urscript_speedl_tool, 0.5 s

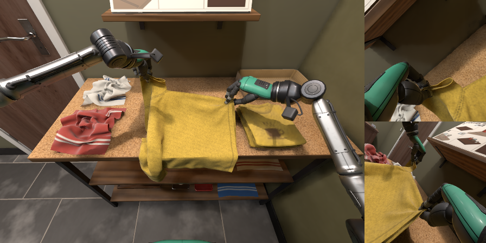R 167 345 412, -44 85 30, -70 -53 48, 0, tips 14 41 124, 21 50 126, 5 51 126, -12 47 121, -27 49 109. L -127 299 496, 4 96 26, -15 27 -95, 0, tips 16 -38 125, 21 -51 126, 8 -49 127, -12 -47 122, -28 -48 109. Base. Head 0 38. Camera 1255, 0 74 67, 100 0 0

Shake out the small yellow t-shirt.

speedl(in_tool([-0.058, 0.010, 0.060, 0.03, -0.02, 0.03]), a=5) # right
rq_move(255) # right
set_thumb([0.000, 0.000, 0.000]) # right
set_index([0.000, 0.000, 0.000]) # right
set_middle([0.000, 0.000, 0.000]) # right
set_ring([0.000, 0.000, 0.000]) # right
set_little([0.000, 0.000, 0.000]) # right
speedl(in_tool([-0.015, -0.066, 0.093, 0.02, -0.01, -0.04]), a=5) # left
rq_move(255) # left
set_thumb([0.000, 0.000, 0.000]) # left
set_index([0.000, 0.000, 0.000]) # left
set_middle([0.000, 0.000, 0.000]) # left
set_ring([0.000, 0.000, 0.000]) # left
set_little([0.000, 0.000, 0.000]) # left
set_base([0.000, 0.000, 0.000])
set_head([0.00, 0.00])
